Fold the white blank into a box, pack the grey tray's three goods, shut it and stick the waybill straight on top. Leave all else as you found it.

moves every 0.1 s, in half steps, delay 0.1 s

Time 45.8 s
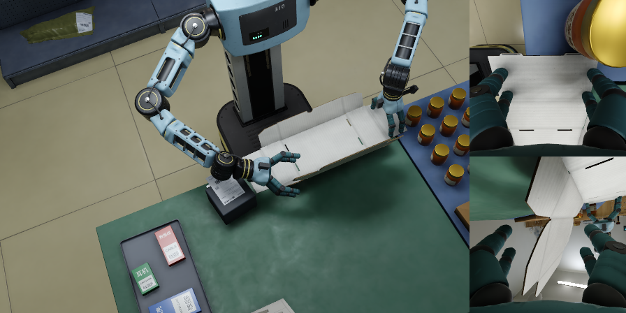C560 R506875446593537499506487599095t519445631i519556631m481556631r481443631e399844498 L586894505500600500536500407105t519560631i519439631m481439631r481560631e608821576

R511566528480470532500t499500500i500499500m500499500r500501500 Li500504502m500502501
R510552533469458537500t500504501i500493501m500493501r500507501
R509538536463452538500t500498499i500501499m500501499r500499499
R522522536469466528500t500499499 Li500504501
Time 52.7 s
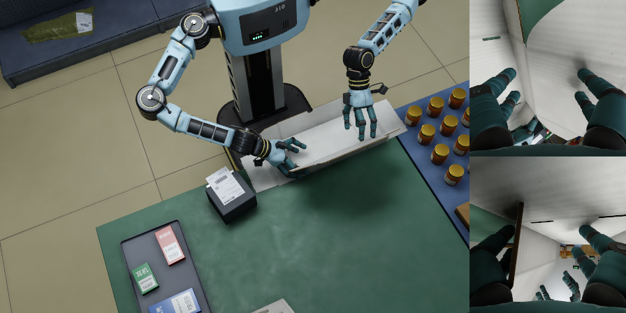C560 R512890467579562501496504600083t519450631i519549629m481543632r481445631e400837496 L557861474502581441531443424081t519548631i519450631m481450631r481549631e603811568

Rt500513500i500476500m500486499r500524500 L474494570t500504499
Rt500512500 L465494593t500503499
Rt500509501i500480501m500496500r500514501 L472498598504500503500
Rt500505501i500484502m500504501r500507501 L506508589510502506500
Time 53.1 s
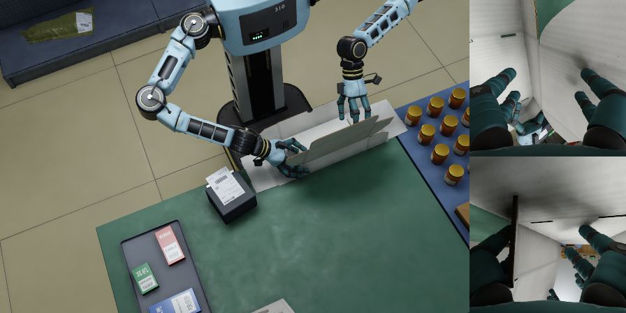C560 R511890467579562501496504600081t519451631i519549629m481532631r481454631e400837496 L553860485502580440531442425086t519552631i519450631m481450631r481549631e605811572

Rt500503501i500487502m500509501r500504501 L541516580516502510500t500499500e528514580
Rt500502500i500489502m500509500r500503501 L572524569522504514500t500498500
Ri500490502m500508500r500503501 L580526559522502514500
Rt500502500i500491502m500506500r500502501 L558520541518502509500t500498501
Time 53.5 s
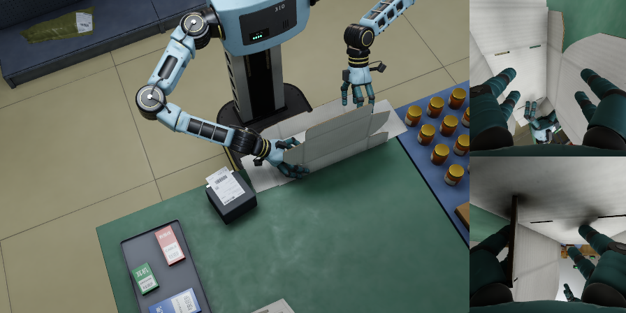C560 R511890468579562501496504600082t519450631i519548629m481539632r481451631e400837496 L560862498497584447533450420085t519551630i519450631m481450631r481549631e609813584

Rt500502500i500492502r500502500
Rr500503500 L510504506
Rt500504501i500489502m500498500r500507501
Rt500506501i500487502m500496500r500509501
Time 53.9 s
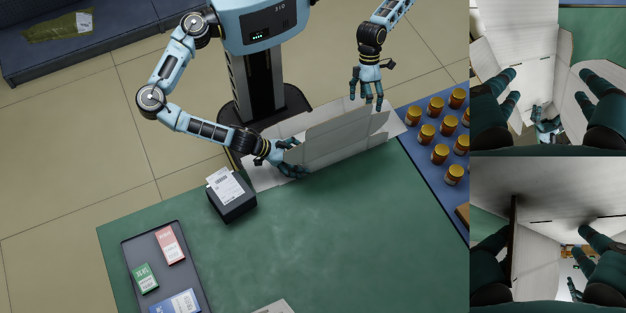C560 R511890468579562501496504600082t519449631i519548629m481543632r481450631e400837496 L565864502494587451534456417083t519550631i519450631m481450631r481549631e611816592

L502502499
L520514499507500505500
Ri500488502m500499500 L546534498518502514500
Rt500504500i500489501m500501499r500506500 L570550497528504520500
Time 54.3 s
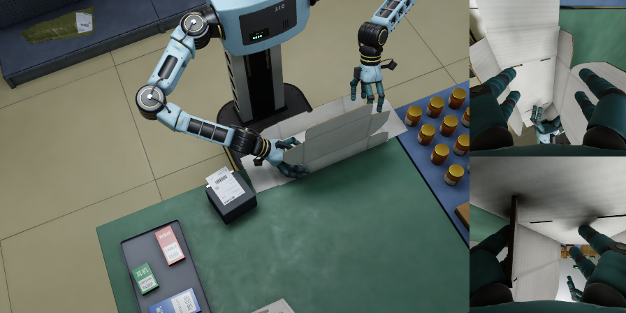C560 R511890468579562501496504600082t519450631i519548629m481540632r481451631e400837496 L566865502493588453534458416083t519550631i519450631m481450631r481549631e611816592

Rt500503500i500490501m500503499r500505500 L581556496531504523500
Rt500502500i500491502r500503500 L579562497531502523500
Ri500492502m500504500 L573566495530502521500
Rt500502500i500493502r500502500 L564574493530502521500
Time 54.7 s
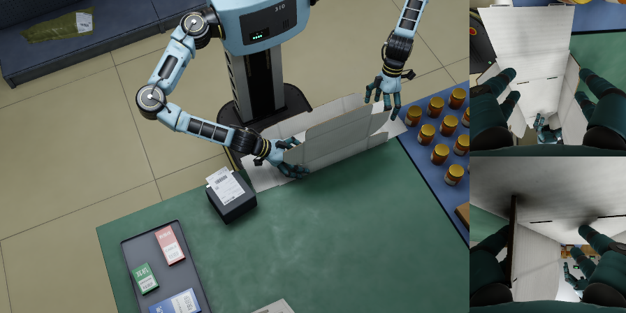C560 R512890468579562501496504600082t519450631i519548629m481542631r481451631e400837496 L579875502480593470537479409083t519550631i519450631m481450631r481549631e611819592

Rm500503500 L556580491532502520500
L537574475525500515500e486514435
L516560455515500508500
Rt500502501i500494502 L483538448
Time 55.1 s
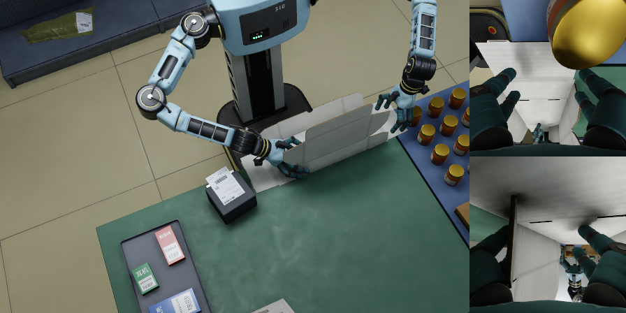C560 R512890468579562501496504600082t519449631i519548629m481545631r481450631e400837496 L587887501469594485537497407083t519550631i519450631m481450631r481549631e610823584

L451522459
Ri500493502r500503501 L438510497
Rt500504500i500491502m500498500r500505501 L441504538
Rt500507500i500487502m500493500r500510501 L440500554
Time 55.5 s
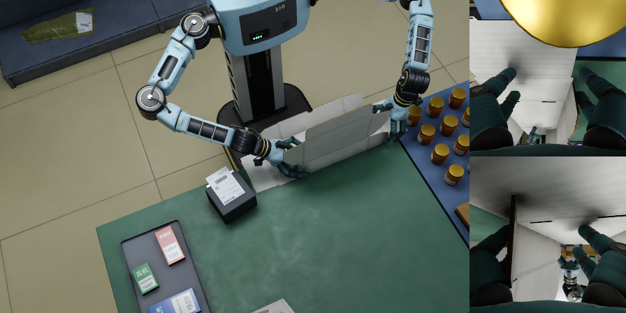C560 R512890468579562501496504600083t519449631i519548629m481545631r481450631e400837496 L580892495468594488537500407083t519550631i519450631m481450631r481549631e608824575

Rt500508500i500485502m500491500r500512501 L429500546
Rt500506501i500487502m500495501r500509501 L415500517
Rt500504501i500489502m500500501r500506501 L411500490
Rt500503500i500490502m500504500r500504500 L434500488r500496501
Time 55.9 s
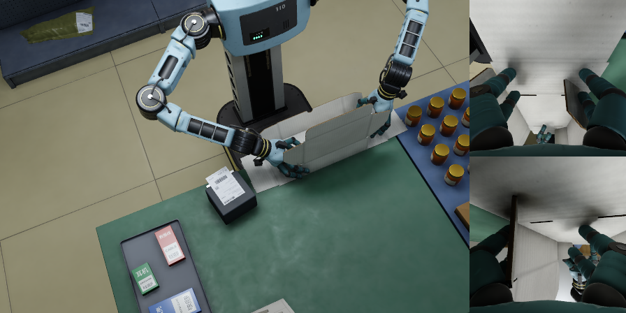C560 R512890468579562501496504600082t519450631i519548629m481538631r481452631e400837496 L569892501469594487538500407083t519550631i519450631m481450631r481553630e609823580

Rt500502500i500491502m500505499r500504500 L472500502r500496502
Ri500492502r500503500 L519500524
Rm500503500 L552500543r500495501e517496556
Rt500501500i500493502m500503500e500500500 L575500552r500499500
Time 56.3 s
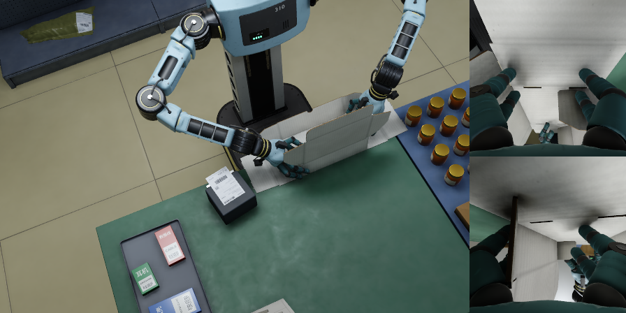C560 R512890468579562501496504600082t519450631i519548629m481543631r481450631e400837496 L565892502469594487537500407083t519550631i519450631m481450631r481550632e609823578

Rr500503500 L582500553
Rr500503501 L570502557
Rr500503501 L553502559
L513502549
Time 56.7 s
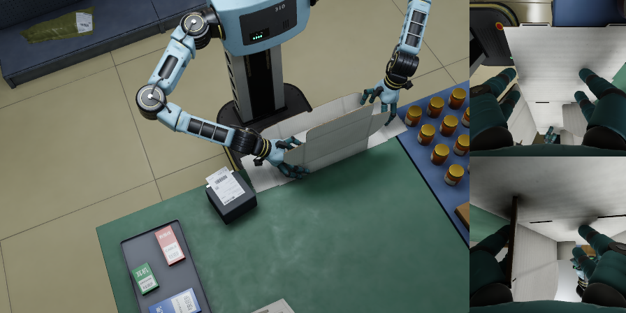C560 R512890468579562501496504600083t519449631i519548629m481545631r481449631e400837496 L577892512468594487537499407083t519550631i519450631m481450631r481549632e611823590

Rt499503501i500492502m500499500r500505501 L474500528
Rt499504501i500491502m500498500r500507501 L457500494
Ri500490502m500497500 L467500460
Rt500506501i500488502m500495501r500509501 L487502433
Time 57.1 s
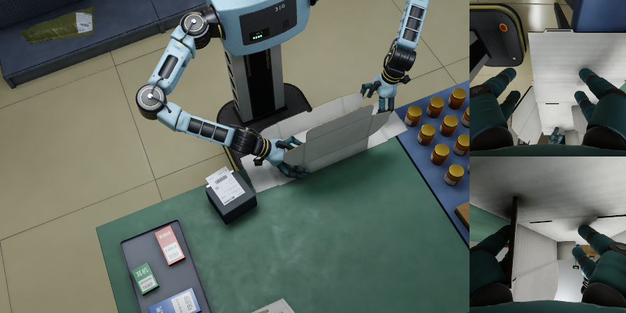C560 R512890468579562501496504600082t519449631i519548629m481544631r481449631e400837496 L574892516469594487537500407083t519550631i519450631m481451631r481549632e612824595

Rr500510501 L503502416
Rm500497500r500509501 L508500429
Rt500504500i500489502m500499500r500508501 L506500457
Ri500489502m500501500r500506501
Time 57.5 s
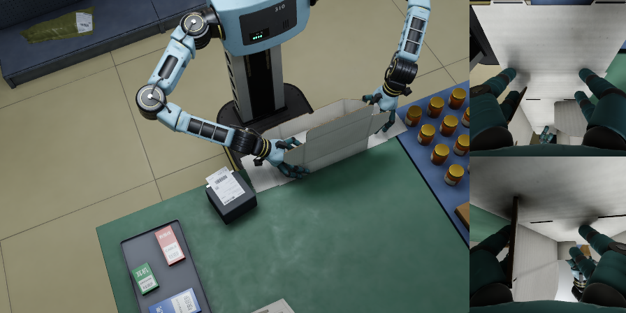C560 R512890468579562501496504600082t519450631i519548629m481540632r481450631e400837496 L574892505468594488537500407083t519549631i519450631m481449631r481549632e610823583

Rt500502500i500490502m500503500r500504500
Ri500491502m500504500
Ri500492502r500503500 Lm500503500
Rt500502500i500493502m500503499 L494500496t500509500i500491500m500493501r500510500
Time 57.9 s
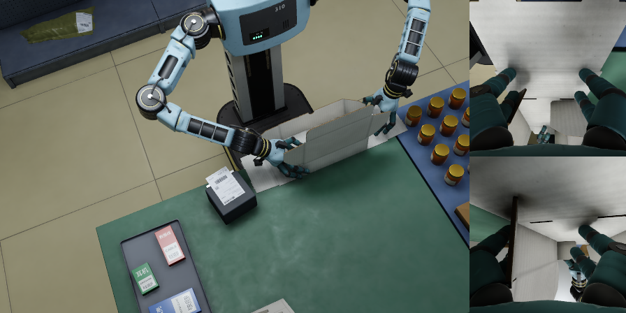C560 R512890468579562501496504600082t519450631i519548629m481543632r481450631e400837496 L574892503468594487537500407083t519549631i519450631m481448631r481549632e610823582

Ri500492502m500501500r500504501 L472502489502498495500t500513500i500488500m500488500r500513500
Rt500503501i500491502m500499500r500506501 L447502479504500489500m500487500
Rm500499500 L431502474505500484500m500490499
Rt500504501 L425502470508500480500e468476425
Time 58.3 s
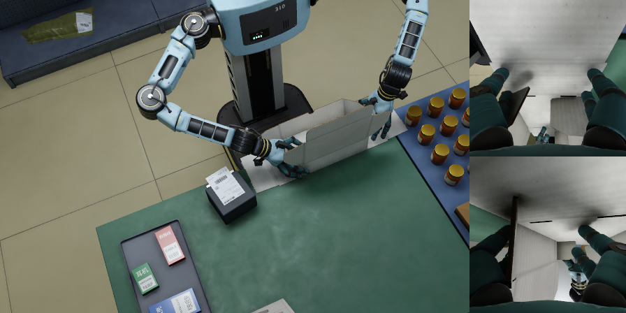C560 R512890468579562501496504600082t519449631i519548629m481544631r481449631e400837496 L569892500472595489537500407106t519562631i519439631m481437631r481561632e609823578

Rt500505500i500489502m500497500r500508501 L423504471508500480500
Rt500507500i500485502m500494500r500512501 L422504469507498483500
Ri500486502r500511501 L412506465506500486500m500502501r500499500
Rt500505501i500488502m500498500r500508501 L425504470505500487500r500502499
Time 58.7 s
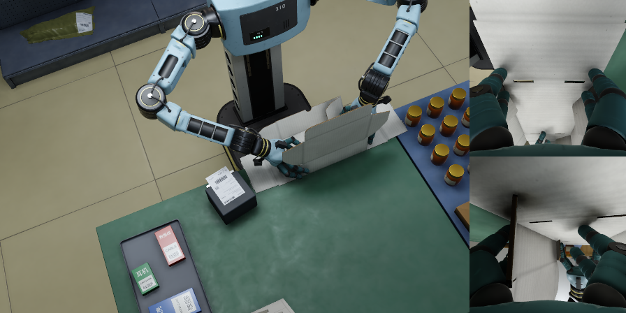C560 R511890468579562501496504600082t519450631i519548629m481540631r481451631e400837496 L557892496482598493537500407108t519563631i519438631m481434631r481560632e603819566

Rt500503501i500489502m500502500r500505501 L454502483m500502500
Ri500490502m500504500r500503500 L487500497m500502500r500503499
Rt500502500i500491502m500505500r500502500 L531500514496500506500m500500499
Ri500492502m500504500 L568498525495500513500r500504498
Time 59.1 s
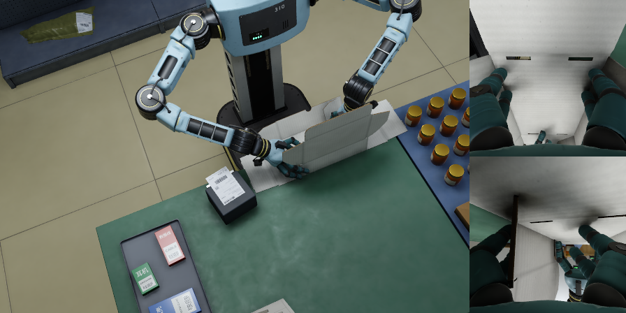C560 R511890468579562501496504600082t519450631i519548629m481541631r481451631e400837496 L550892493487599495537500407108t519563631i519438631m481438632r481560632e597818557

L590496534494500519500
Rm500502500 L598494537491500522500
L599490538489500528500r500503499
L588488535487500529500
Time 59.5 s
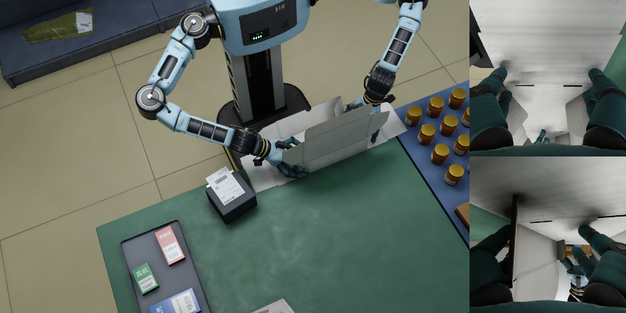C560 R511890468579562501496504600082t519449631i519548629m481544631r481450631e400837496 L564891498476597491537500407108t519563631i519438631m481438631r481563630e605821570

Ri500492502m500499500 L561492524492500520500m500501500r500500501
Rr500504501 Lr500498501
Lr500498501
L502500499501500502500
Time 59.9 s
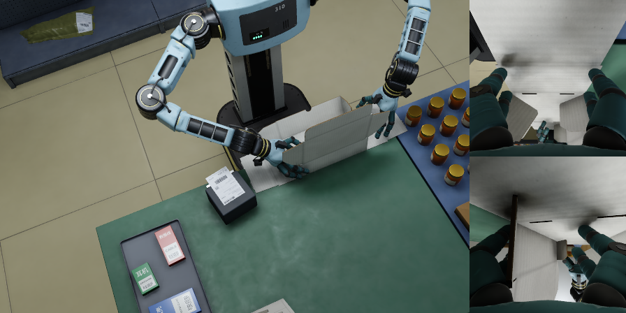C560 R511890468579562501496504600082t519449631i519548629m481544631r481450631e400837496 L573890502466593486537500407108t519563631i519438631m481438631r481563631e610823582

L500500500
hold
L501500502t500498500i500502500m500502500r500497500
Ri500491502 L510500524495500503500t500496500i500505500m500505500r500495500
L522498558488500508500r500495500
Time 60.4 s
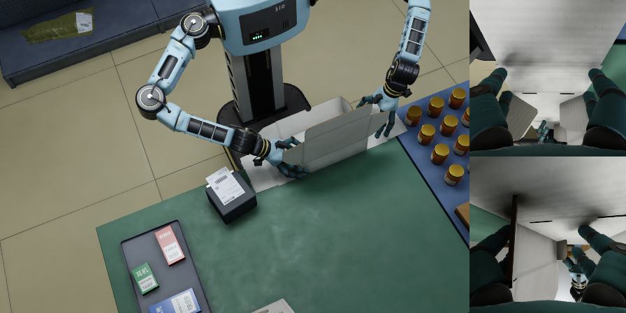C560 R511890468579562501496504600082t519449631i519548629m481544631r481450631e400837496 L573890502465593486537500407108t519562631i519438631m481439631r481562631e610824582

L532496587484500512500t500496500i500505500m500505500r500495500
L538496600481500516500t500496500i500504500r500496500
L543500601479502517500t500498500i500501500m500501500r500499500
L552504597477502518500t500494501i500511502m500511502r500489502
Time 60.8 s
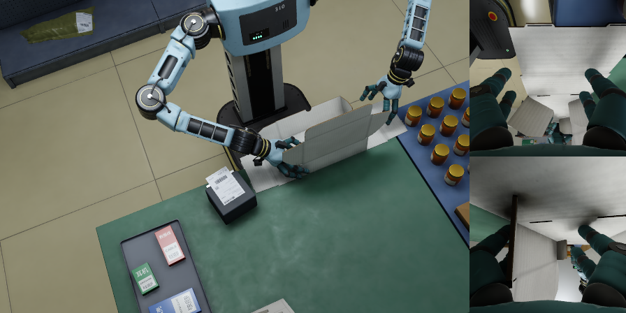C560 R511890468579562501496504600082t519449631i519548629m481544631r481450631e400837496 L577889514460589478537494407097t519557632i519444631m481445631r481556631e612825599

L559510593477502518500t500500499i500502500m500502500r500498500
L565512591477502518500t500494501i500511501m500511501r500489501
L568516589477502518500t500501499i500496499m500496499r500504499
L569516586477500518500e460510586
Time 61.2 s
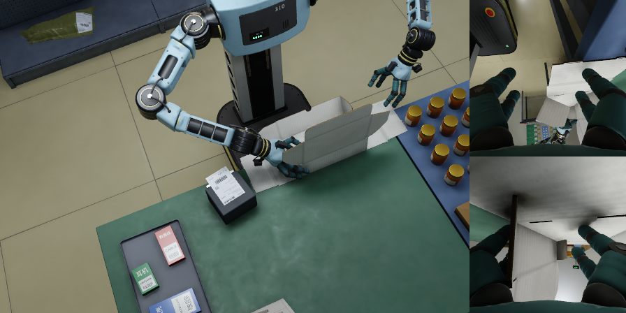C560 R511890468579562501496504600082t519449631i519548629m481544631r481450631e400837496 L586890530451581467537485408088t519554632i519450632m481450632r481550632e608827622

L552514566482500513500
L530508539
hold
hold
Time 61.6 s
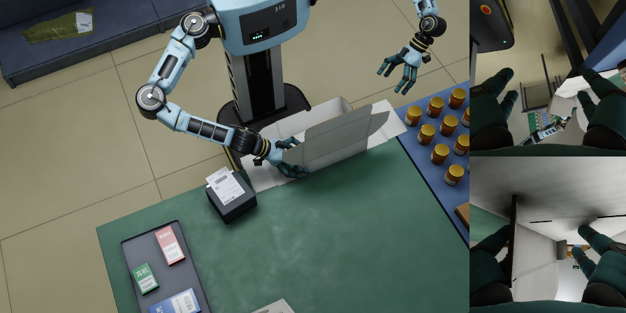C560 R511890468579562501496504600082t519449631i519547629m481544631r481450631e400837496 L595892542445573458539478411092t519554631i519446631m481446631r481554631e603829633

hold
R502500499500500500500
hold
R502500499
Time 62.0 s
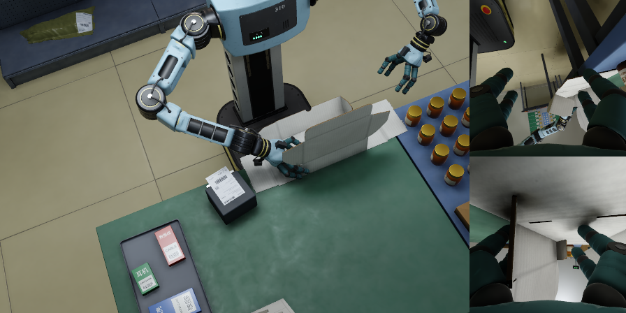C560 R511890468578562501496503600082t519449631i519547629m481544631r481450631e400837496 L595892542445572458539478411092t519554631i519446631m481446631r481554631e603829634

L498498501
R496502502t500504501m500498500r500504500 L496498502498500501500
hold
L498500501
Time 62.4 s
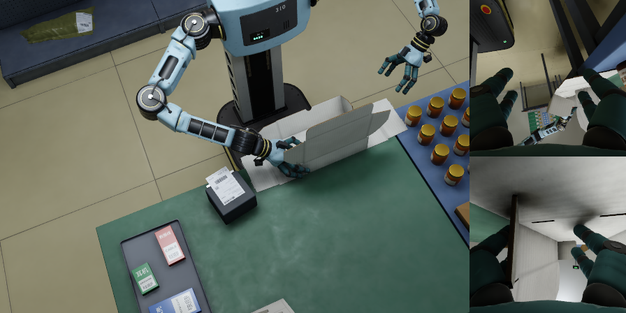C560 R512890468578562501496503600074t519452631i519542631m481543631r481453632e400837496 L596892542445572458539478411092t519554631i519446631m481446631r481554631e603829634

R498500501500500500500i500496500
hold
Rm500499500
Ri500496500m500498500r500503500
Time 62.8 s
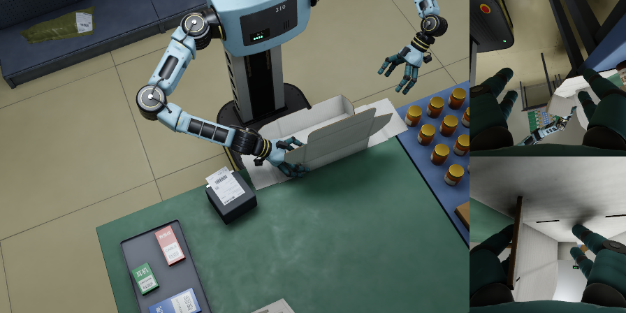C560 R512890468578562502495503600069t519454632i519539631m481542631r481455632e400837496 L596892542445572458539478411092t519554631i519446631m481446631r481554631e603829634

Rt500501499
Ri500500501m500501500r500501500
Rt500498500i500506501m500505500r500497500
Rt500496500i500511500m500508500r500494500
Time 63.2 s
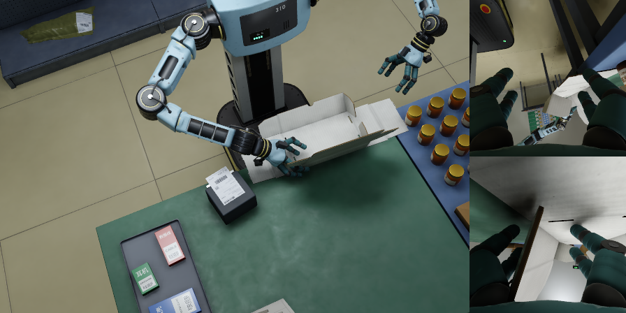C560 R512890468578562502496503600066t519455631i519538631m481541631r481457631e400837496 L596892542445572458539478411092t519554631i519446631m481446631r481554631e603829634

Rt499495500i500512500m500508500r500494500
Ri500511499r500494499
Ri500510499r500495499
Ri500508499
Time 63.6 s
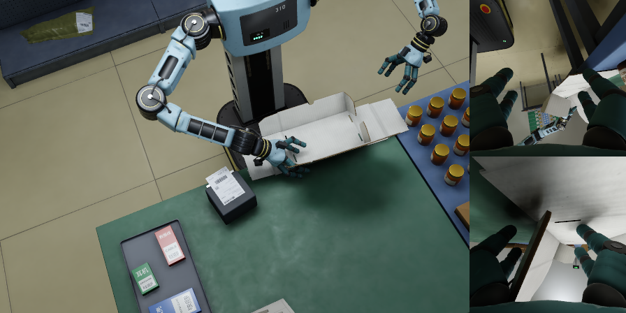C560 R512890467578562502496503600079t518451631i519546631m481548632r481452632e400837496 L596892542445572458539478411092t519554631i519446631m481446631r481554631e603829634

Ri500506499
hold
hold
Ri500501500
Ri500499501 L496498497501500497500t500505500i500495500m500495500r500505500
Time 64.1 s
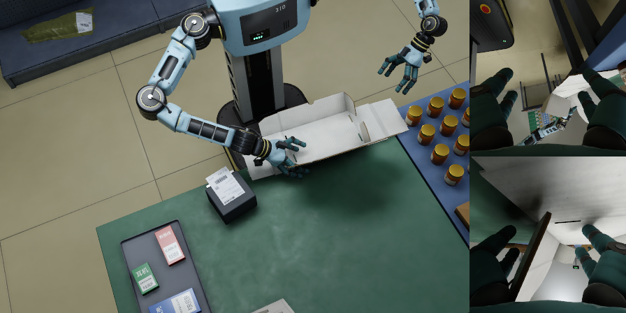C560 R512890468578562502496503600087t518450631i519553630m481549632r481449631e400837496 L596892542445572458539478411092t519554631i519446631m481446631r481554631e603829634

Rr500501500 L481492474514502482500t500506500i500494500m500494500r500506500
Ri500498501 L460484442525502465500
Rt500503500i500495501m500497500r500504501 L446478417534502452500
Rt500506500i500489501m500492500r500510501 L440476405538502446500
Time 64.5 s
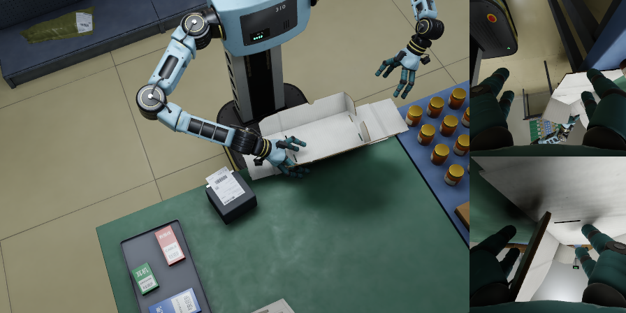C560 R512890468578562501496503600087t518450631i519553631m481549632r481450631e400837496 L592891536453581466535482408104t519560631i519440631m481441631r481560631e605828630

Rt500508500i500486501m500489500r500512501 L450482398536502447500
Rt500505500i500488500m500492500r500508500 L461490392534500448500
Rt501500500i500493500m500498500r500502500 L470498388533500448500e502476303
Rt500497500i500498500m500503500r500497500 L473502391530500452500e479476303
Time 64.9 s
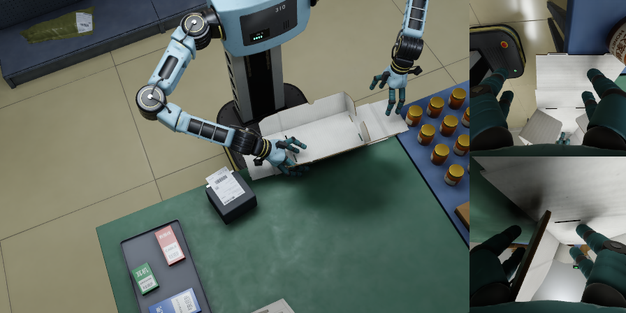C560 R512890468578562502496503600071t518457631i519545631m481540632r481459632e400837496 L585889520480597487530494405104t519560631i519440631m481440631r481560631e612826605

Rt500496500i500501500m500505500r500496500 L480512418522500463500e472482351
Rm500505500r500496500 L488524452514500478500
Rt500498500i500501500m500504500r500496500 L497536484
Rt500498500i500502500m500503500 L501540497
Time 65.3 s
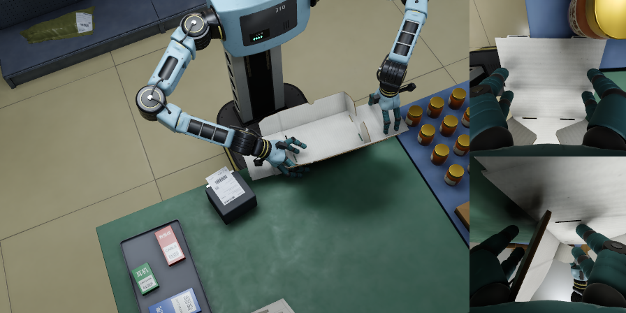C560 R512890467579562502496503600076t518454631i519545631m481545632r481456632e400837496 L582892507499600500529501404104t519560631i519440631m481440631r481560631e609823578

Rr500497500 L501530502
R500500500t500506500i500497500m500496499r500504499 L499520503
R504508489489498501500t500499500i500503500m500502499r500498499 L497522499500498500500
R504518476489496501500t500502500i500498500m500497500r500503499 L495526494500494500500
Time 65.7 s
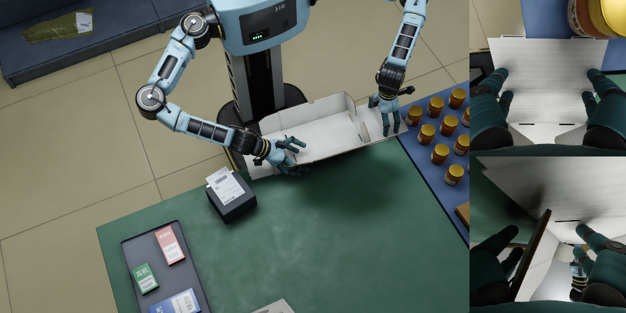C560 R511890468579562502496503600074t518455631i519545631m481545631r481456632e400837496 L582894506500600500529500404105t519560631i519439631m481440631r481560631e608824576

R504518467489494501500t500503500m500497500r500502500 L492526488500492500500i500501500
R503518461492492502500t500498500i500501500m500503500r500495500 L489526483500492500500
R503516456493490504500i500500501r500494500 L489524481503490501500i500503501
R503514456493490504500 L491524482503490501500i500505501m500505501
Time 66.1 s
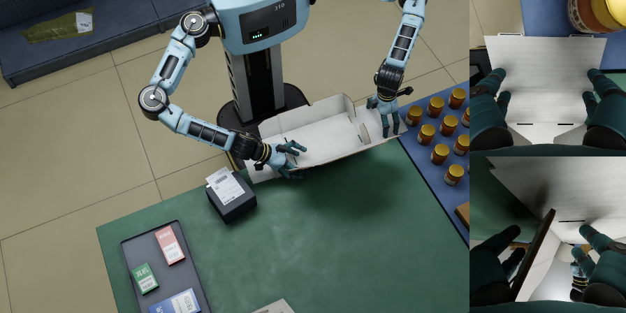C560 R512890464579561502494505600077t518456631i519549630m481544631r481458632e402838495 L582894505501600499532499405108t519561631i519437630m481436630r481561631e607824574

R503514465t500498500 L493524486i500506502m500506502
R503514479490494503500 Lt500499501m500507502r500498501
Li500507503m500508503r500497501
Lt500498501i500508503
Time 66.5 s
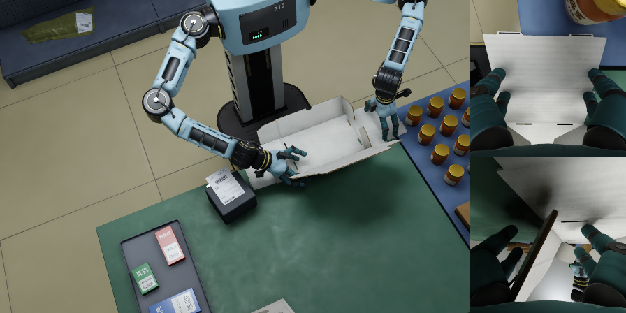C560 R512890459579561506490504599084t518452631i519552630m481548631r481453632e405840494 L580894503501600499536499407109t519562631i519436630m481436629r481562630e607824572

Lm500509503
Li500509503m500510503r500496501
R501510497t500499500i500497501 Lt500497501i500510503
R500502504490500503500t500497500i500499501m500503500r500496499 L502522499m500511504r500495502
R498496514489504501500t500495500i500501501m500505500r500493499 Li500511503m500512504
R498490528489506501500t500495500i500503501m500506500r500492500 Lt499496501i500512503m500513504r500495502
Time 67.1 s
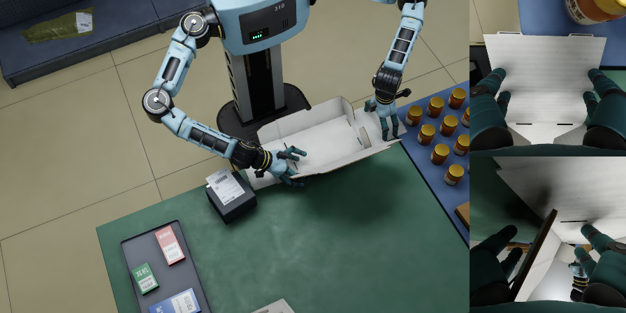C560 R512890459579561505490504599084t518451631i519551630m481548631r481453632e405840494 L580894503501600500536499407109t519561631i519437630m481436630r481562630e606824572

R497490539491510500500t500496500i500505501r500493500 Lm500514504r500495502
R497494548496514500500t500497500i500507500r500494500 Li500512503r500495502
R495502545497514499500i500506499r500496499 Li500513503m500515503
R497512530 Lm500516503r500494501
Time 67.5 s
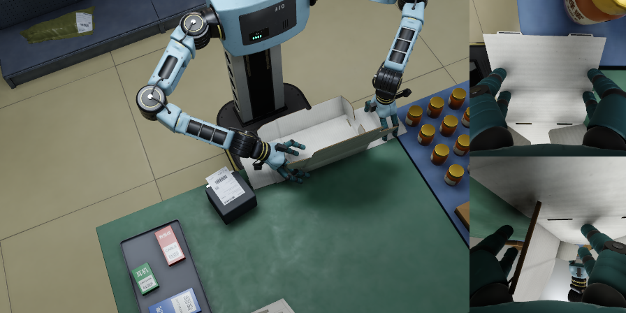C560 R511889465579561498496508600091t518446631i519553632m481554631r481445631e400837496 L580894502501600500536499407107t519561631i519437630m481436630r481561631e607824572

R500520513t500499500i500501500m500499500r500499500 Li500513503
R502528504t500503500i500493501m500493501r500509502 Li500513504m500516504r500494502
R503532501t500508501i500488502m500487502r500516503 Lr500494502
Rt500509501i500486502m500486501r500516502 Lt500496502i500513504
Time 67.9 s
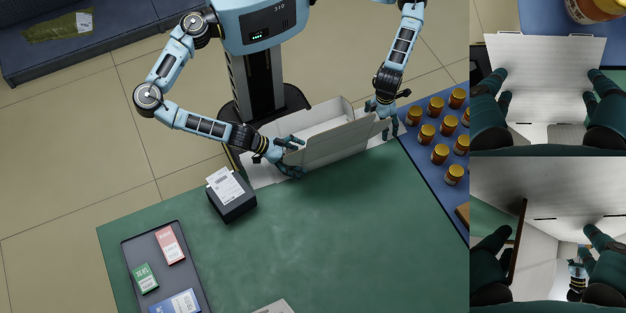C560 R510889468580560495500508600094t518445631i519555631m481553631r481442631e398836497 L580894503501600500536500407106t518561631i519439631m481438630r481561630e607824572

Ri500489501m500491500r500511501 Lt500495502i500513503m500515503r500493502
Rt500503500i500491501m500498499r500505500 Lm500515503r500492502
Rt500501500i500494502m500503500r500502500
Rt500500499i500495502m500505500r500501500 L503524496r500491502
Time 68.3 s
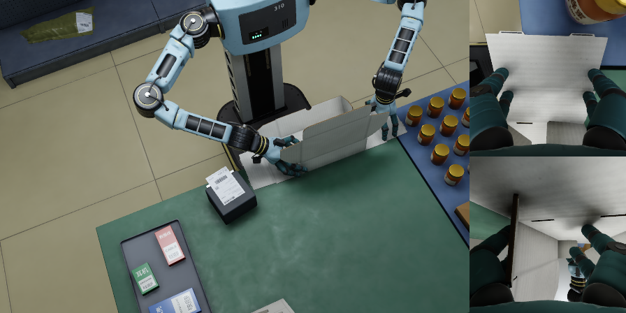C560 R510890469580560497500505600086t518451632i519553630m481541632r481451632e399836497 L580894503501600501536500407106t518562631i519440631m481440631r481562631e606824572

hold
Rt500505500i500489502m500496500r500508501 Lt500494501
Rt500510501i500482502m500488500r500515501
Rt500510501i500481502m500487500r500517501 Lt500494501
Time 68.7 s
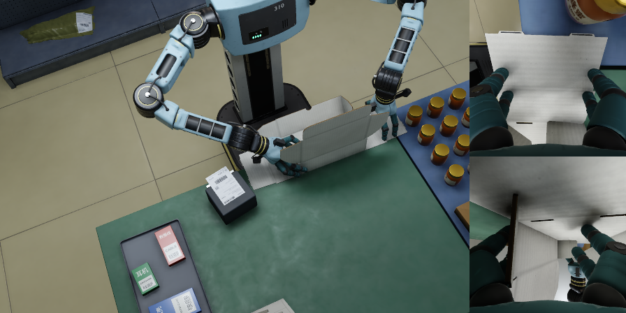C560 R510890469580560497500505600086t518450631i519552631m481544632r481450632e399837497 L580894503501600500536500407105t518561631i519440631m481440631r481561631e606824572

Rt500513500i500477500m500487498r500519499 Lt500494502r500491503
Rt500511500i500479501m500494499r500514500 Li500513502
Rt500507500i500483501m500502499r500509500
Rt500504500i500486501m500508500r500504500
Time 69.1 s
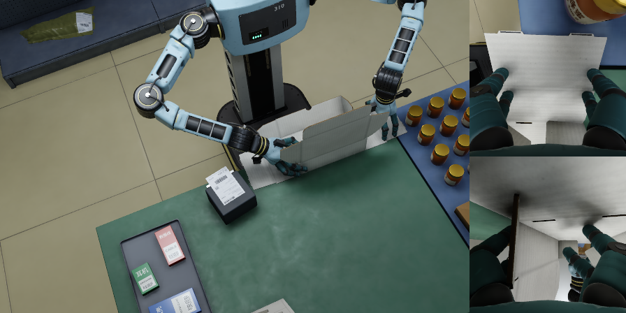C560 R510890468580560497500505600085t518453631i519554630m481530631r481456632e399837497 L580894503501600500536500407104t519560631i519440631m481440631r481560631e606824572

Rt500503500i500488501m500510500r500502500 L502522499i500512502
Rt500502500i500490501m500509500r500501500 L502506499i500511502
Rt500502500i500491502m500507500r500501500 L503486501499500503500
Ri500492502m500505500r500501500 L507474519495500507500t500495501i500509502
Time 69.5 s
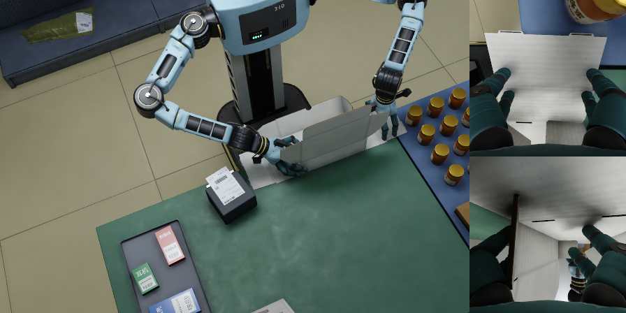C560 R511890469580560497500505600086t518452631i519553629m481540631r481453631e399837497 L580894502500600500536500407098t519559632i519445632m481443632r481559632e606824572

Rt500501500i500493502m500504500r500500501 L513468545488502517500t500498500i500501501m500507501
Rr500499500 L519474575481504525500t500503499i500492499m500493499r500504499
Rm500502500 L523486593475506535500t500505499i500490498m500488498r500507498
L526494603472506538500m500488498
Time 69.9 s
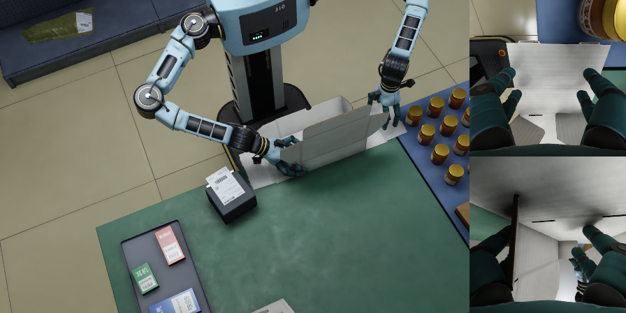C560 R511890469580561498500504600086t518451631i519554629m481544631r481452631e399837497 L582889510491599492535496406094t519557632i519447633m481450633r481554633e610824583

Ri500494502 L532500607470506544500i500495499m500492498
Rm500501500 L543506601467506547500
Rt500501501 L555514598467504550500
Rm500501500 L564520594465504551500e460508627
